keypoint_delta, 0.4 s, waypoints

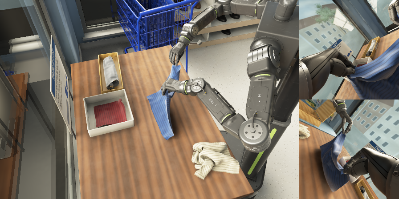R 116 870 1060, -22 94 -28, -57 -35 -75, 0, tips 12 32 105, 19 41 105, 4 39 106, -10 38 103, -23 40 92. L 53 834 818, -39 89 23, 76 45 -46, 0, tips 14 -32 106, 19 -44 106, 4 -42 107, -11 -38 102, -24 -40 92. Base. Camera 1906, -2 74 68, 100 3 0

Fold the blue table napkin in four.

R514455515487497493485494496t503526489i497486494m500493496r500501500l500500500 L468461518492495508493493508t502474489i497516493m500509495r500500500l500500500 B500500500
